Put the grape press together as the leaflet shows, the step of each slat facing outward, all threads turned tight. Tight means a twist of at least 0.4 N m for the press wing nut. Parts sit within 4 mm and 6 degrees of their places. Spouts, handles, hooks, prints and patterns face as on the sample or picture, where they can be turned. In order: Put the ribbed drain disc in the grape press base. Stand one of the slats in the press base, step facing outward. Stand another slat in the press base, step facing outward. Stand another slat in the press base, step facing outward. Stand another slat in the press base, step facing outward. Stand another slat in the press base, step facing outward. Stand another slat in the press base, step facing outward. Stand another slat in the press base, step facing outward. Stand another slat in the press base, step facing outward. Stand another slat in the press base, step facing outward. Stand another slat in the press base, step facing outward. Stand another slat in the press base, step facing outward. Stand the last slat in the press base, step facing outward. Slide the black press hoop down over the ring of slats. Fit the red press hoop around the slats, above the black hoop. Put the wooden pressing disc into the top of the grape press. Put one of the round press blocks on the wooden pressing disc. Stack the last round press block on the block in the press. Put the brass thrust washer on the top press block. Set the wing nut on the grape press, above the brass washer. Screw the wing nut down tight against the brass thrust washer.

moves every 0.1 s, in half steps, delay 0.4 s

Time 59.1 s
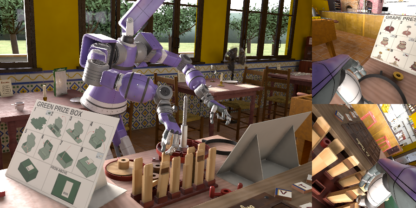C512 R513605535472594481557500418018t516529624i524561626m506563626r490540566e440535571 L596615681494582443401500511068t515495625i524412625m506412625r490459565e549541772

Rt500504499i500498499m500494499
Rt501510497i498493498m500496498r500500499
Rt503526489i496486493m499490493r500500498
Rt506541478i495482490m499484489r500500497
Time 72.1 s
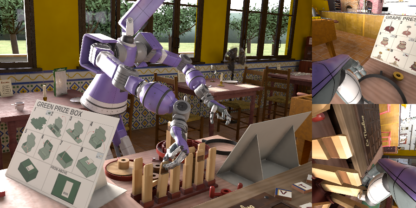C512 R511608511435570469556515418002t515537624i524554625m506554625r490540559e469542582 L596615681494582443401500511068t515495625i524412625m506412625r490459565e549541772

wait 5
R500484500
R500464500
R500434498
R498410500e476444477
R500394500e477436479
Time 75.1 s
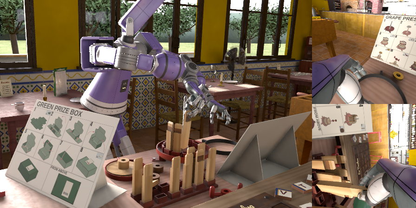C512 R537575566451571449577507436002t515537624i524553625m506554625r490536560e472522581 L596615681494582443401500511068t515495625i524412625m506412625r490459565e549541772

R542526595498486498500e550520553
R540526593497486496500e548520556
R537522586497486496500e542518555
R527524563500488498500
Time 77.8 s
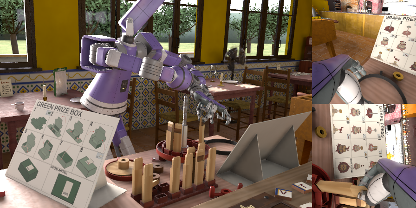C512 R558592610470572437590498456002t515537624i524553625m506554625r490536560e496535605 L596615681494582443401500511068t515495625i524412625m506412625r490459565e549541772

R500512500
R500522500
R500524500
R500522500
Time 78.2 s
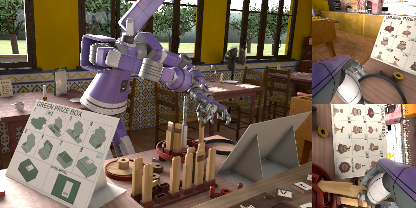C512 R558594611470572437590498456002t515537624i524553625m506554625r490536560e496535605 L596615681494582443401500511068t515495625i524412625m506412625r490459565e549541772

R500514500
hold
hold
Rt504531485i496485493m499486492
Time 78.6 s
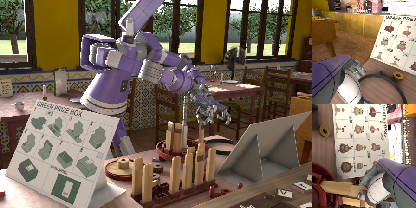C512 R558597610470572437590498456002t515537624i524553625m506554625r490536560e496538606 L596615681494582443401500511068t515495625i524412625m506412625r490459565e549541772

R500500500t501511496i499495498m500495497
R500498500t500499500i499501500m499500500
R500496500i499501500m499501500
R500482500t500499500i500502500m499502500
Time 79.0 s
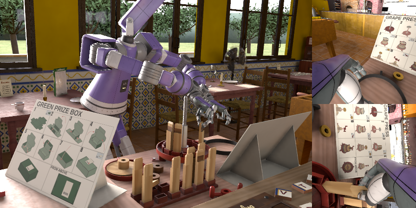C512 R558599611470572437590498456002t515537624i525553625m506554625r490536560e496539606 L596615681494582443401500511068t515495625i524412625m506412625r490459565e549541772

R502468498t500499500i500502500m500502500e501476494
R515456480509504493500t500496500i500506500m500506500r500501501e493468483
R531456461518508483500t500490500i499512500m500511500r500502504
R546472439527510476500i499511500m500511500
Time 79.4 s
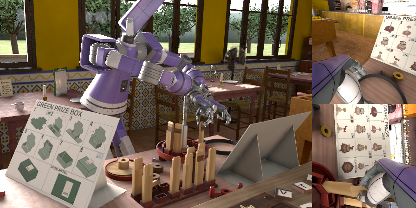C512 R558598611470572437590498456007t515534624i525555625m506556625r490536560e496538606 L596615681494582443401500511068t515495625i524412625m506412625r490459565e549541772

R556494425532512471500t500495500r500502504
R557500419536512467500i500503500r500502503
R551502418537512464500e471510466
R533504420535514465500e464510463
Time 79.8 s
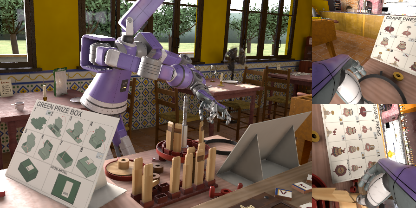C512 R563590605474579445588495452022t515527624i524564625m506565625r490538562e494533602 L596615681494582443401500511068t515495625i524412625m506412625r490459565e549541772

R515506423535514465500e454516458
R496508428535512465500e441520452
R478508428536514467500
R454510432538514466500
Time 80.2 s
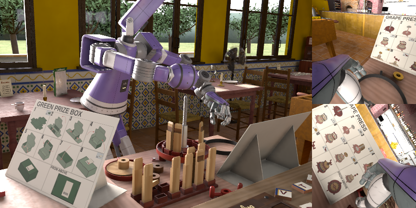C512 R575590589491595470580489441030t515524624i524569625m506569625r490540566e489535596 L596615681494582443401500511068t515495625i524412625m506412625r490459565e549541772

R436510434536512467500
R422512435536514467500
R416514439536514467500e381518461
R412516440536514467500
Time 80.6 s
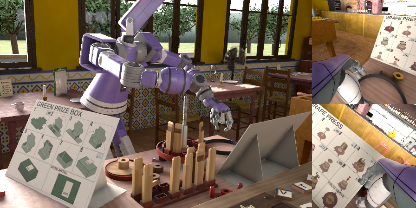C512 R573592574514599495570487430030t515524624i524569625m506569625r490540566e476539586 L596615681494582443401500511068t515495625i524412625m506412625r490459565e549541772

R415514442536512467500
R419514443536512469500
R421514445534512471500
R442510460525510476500
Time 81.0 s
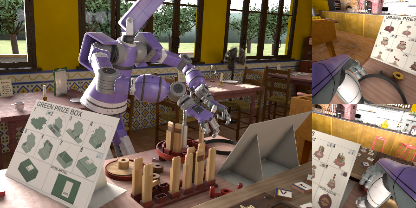C512 R557594561539590518560490420030t515524624i524569625m506569625r490540566e451544576 L596615681494582443401500511068t515495625i524412625m506412625r490459565e549541772

R462506473516506484500
R484504488
hold
hold
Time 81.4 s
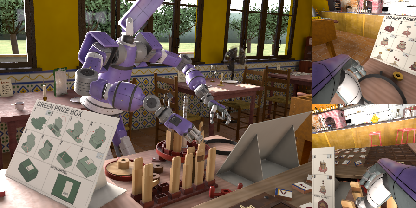C512 R540597550561572534550498414030t515524624i524569625m506569625r490540566e430546573 L596615681494582443401500511068t515495625i524412625m506412625r490459565e549541772

hold
R500512500t500503500i500498500m500498500
R500524500t500506500i500496500m500495500
R500536500500502500500i500496500e508510503
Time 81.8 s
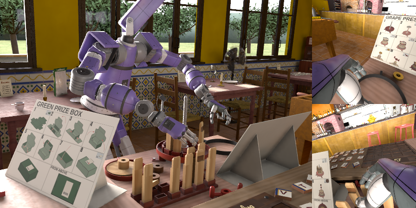C512 R537597548565567536549500413030t515524624i524569625m506569625r490540566e425545574 L596615681494582443401500511068t515495625i524412625m506412625r490459565e549541772

R500542500t500505500i500496500m500495500e511514505
R500536498t500504500i500496500m500495500
R500528498t500504500i500496500m500495500
R500516500t500504500i500496500m500495500
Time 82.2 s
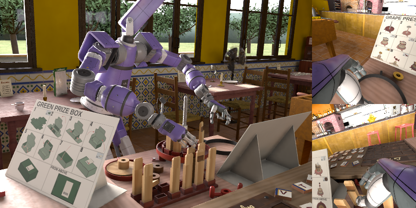C512 R537600548565567536549500413023t515528624i524566625m506566625r490540566e426546574 L596615681494582443401500511068t515495625i524412625m506412625r490459565e549541772

Rt500504500i500496500m500495500
Rt500504500i500495500m500495500
Rt500505500i500495500m500495500
Rt499500500i500495500m500500499
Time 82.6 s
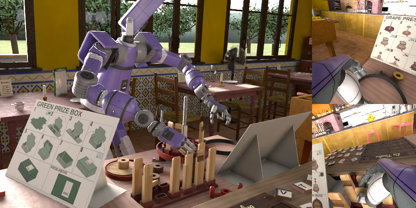C512 R537608548565567536548500413012t515533624i524562625m506560625r490540566e428549575 L596615681494582443401500511068t515495625i524412625m506412625r490459565e549541772

Rt500503499i499499500m500498499
Rt501519493i498493497m499491496r500501498
Rt504534484i497486494m499484492r500500497
Rt505539479i496483491m498481489r500494500
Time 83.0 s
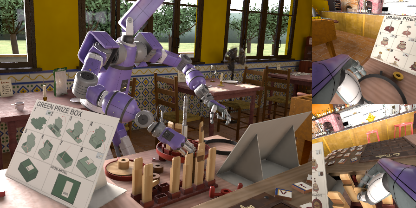C512 R537608548565567536548500412006t515535625i524557626m506556626r490540566e428549575 L596615681494582443401500511068t515495625i524412625m506412625r490459565e549541772

Rt505537480r500495500
Rm495481489r500496502
Ri499483492r500497502
hold
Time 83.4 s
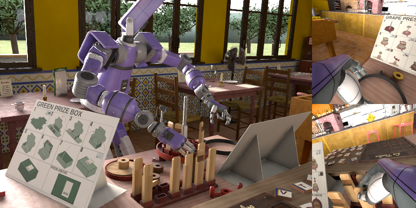C512 R537608548565567536548500412003t516538624i524555625m510555625r490540564e428549575 L596615681494582443401500511068t515495625i524412625m506412625r490459565e549541772

hold
hold
hold
hold
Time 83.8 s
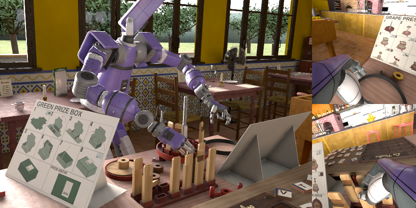C512 R537608548565567536548499412002t514538624i519556624m506555625r490533567e428549575 L596615681494582443401500511068t515495625i524412625m506412625r490459565e549541772

hold
R500488500
R500468500
R502436500
R500414502
R500400502
R500398502
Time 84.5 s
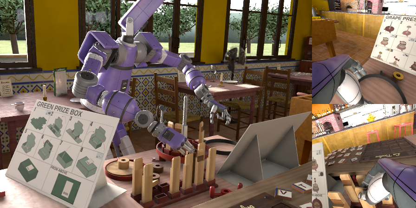C512 R537607548565567536548500412002t514538624i519555624m506555625r490533567e428549575 L596615681494582443401500511068t515495625i524412625m506412625r490459565e549541772

R500394500
R500400502
R504402512e493462493
R506418527
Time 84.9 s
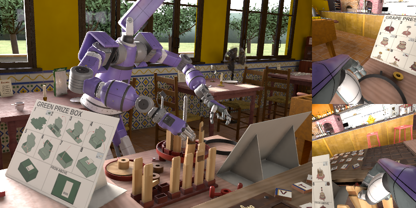C512 R537590548565567535548500412002t515538624i519556625m506554625r490533567e424542573 L596615681494582443401500511068t515495625i524412625m506412625r490459565e549541772

R512466553502498500500
R517516578502496500500
R521544590500494500500
R521546590500494500500
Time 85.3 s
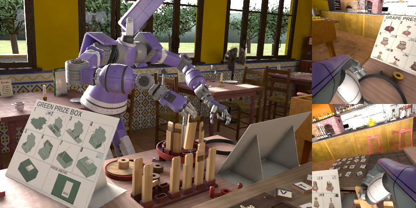C512 R538568549565567535548500412002t516538624i519556625m506554625r490533567e421534571 L596615681494582443401500511068t515495625i524412625m506412625r490459565e549541772

R521546590500494500500
R521546590500494500500
R521546590500494500500e529536508
R519548590500496500500e532538512
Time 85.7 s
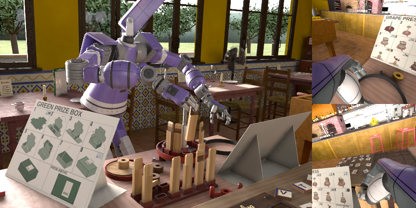C512 R541568564564567537550500414002t516538624i519556625m506554625r490533567e422536571 L596615681494582443401500511068t515495625i524412625m506412625r490459565e549541772

R519544586500496500500
R518542580500494500500
R512536553
R506528527
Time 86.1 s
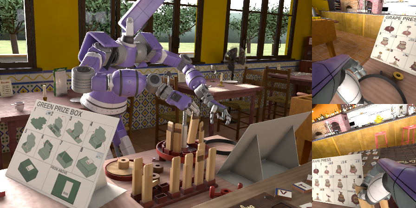C512 R546578584562567540554500416002t516538624i519556625m506554625r490533567e428544573 L596615681494582443401500511068t515495625i524412625m506412625r490459565e549541772

R503516510
hold
R500500500
hold
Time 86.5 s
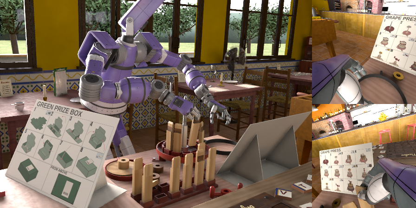C512 R549587600561567542556500417002t516538624i519556625m506554625r490533567e434553576 L596615681494582443401500511068t515495625i524412625m506412625r490459565e549541772

hold
R500500500500496498500
R500502500495494497500
R500502500491490493500
R500502498488486490500
